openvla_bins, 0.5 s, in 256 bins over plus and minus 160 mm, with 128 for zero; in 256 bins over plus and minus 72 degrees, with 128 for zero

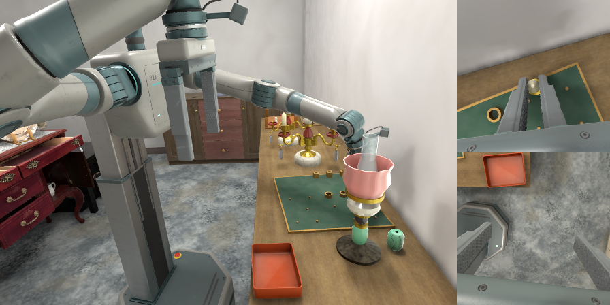R -50 -26 492, 9 92 37, -26 38 -89, 128. L 511 126 930, 48 84 23, -26 39 -88, 17. Base. Camera 594, -9 -92 -37

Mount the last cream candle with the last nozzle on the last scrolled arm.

127 127 128 128 128 128 255 125 98 116 128 128 128 0 128 128 128
